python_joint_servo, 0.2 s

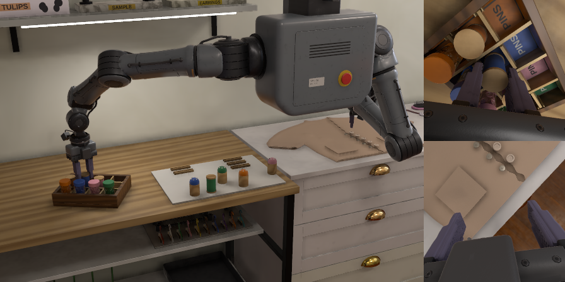R joints -24 12 14 135 63 -90 -28, 307 -471 149, 36 -31 -88, -64 -77 0, 94. L joints 86 64 -122 59 -58 16 -75, 446 635 80, 0 0 -100, 27 -96 0, 35. Torso joints 487. Camera -1267 833 812, 87 -35 -35, -38 -92 -2
right.servo_j([-0.411, 0.208, 0.244, 2.355, 1.093, -1.576, -0.483])
right.gripper.move(0.094)
left.servo_j([1.499, 1.122, -2.132, 1.024, -1.006, 0.284, -1.300])
left.gripper.move(0.035)
torso.move(0.487)

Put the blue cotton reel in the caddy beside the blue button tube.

right.servo_j([-0.410, 0.206, 0.246, 2.355, 1.093, -1.576, -0.486])
left.servo_j([1.470, 1.110, -2.130, 1.006, -0.982, 0.292, -1.295])
left.gripper.move(0.031)
